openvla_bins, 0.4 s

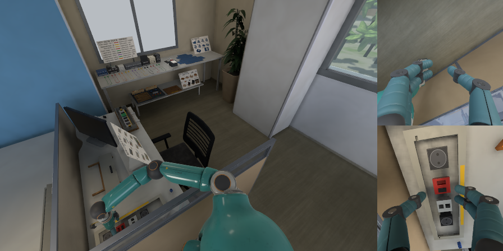R -394 552 857, 2 74 67, -47 -58 67, 56, tips 0 -37 146, 12 36 146, -12 36 146. L -226 776 185, 2 76 65, -99 -8 12, 28, tips 0 23 145, 12 -23 147, -12 -23 147. Base. Camera 1815, -3 -75 -66

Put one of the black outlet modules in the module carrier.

128 140 138 128 118 118 114 128 128 128 128 128 128 128 128 128 128 128 128 128 128 128 58 128 128 128 128 128 128 128 128 128 128 128 128
